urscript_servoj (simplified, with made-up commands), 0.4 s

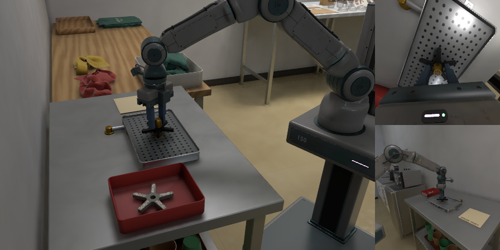R joints 34 45 0 72 0 63 -133, 579 -345 67, 0 0 -100, -99 -17 0, 37. Torso joints 480. Camera 1133 405 561, -59 -65 -48, -74 67 0
servoj([0.5854, 0.7783, -0.0013, 1.2622, 0.0017, 1.1013, -2.3274])
rq_move(170)
set_torso([0.480])

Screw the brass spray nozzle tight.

servoj([0.5729, 0.7801, -0.0221, 1.2601, 0.0173, 1.1026, -2.2274])
rq_move(223)
